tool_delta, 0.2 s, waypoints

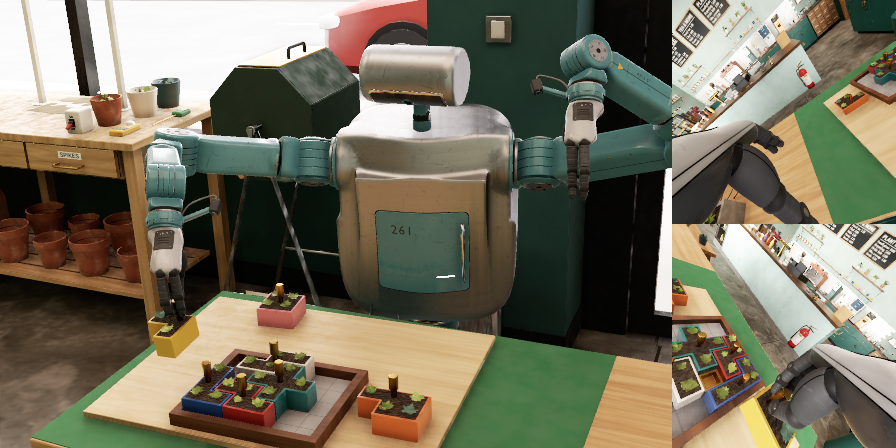R -314 680 1400, 3 100 -3, -4 -3 -100, 7, tips 15 34 124, 24 55 125, 6 55 124. L 388 517 1485, -1 100 -1, 20 1 98, 96, tips 15 12 123, 21 -106 124, 4 -106 125. Base. Camera 861, -2 36 93, 100 6 0

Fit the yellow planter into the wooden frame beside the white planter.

R513489499500501466493t503518494i497488495m500493497 L500500500499500501500 B500500500
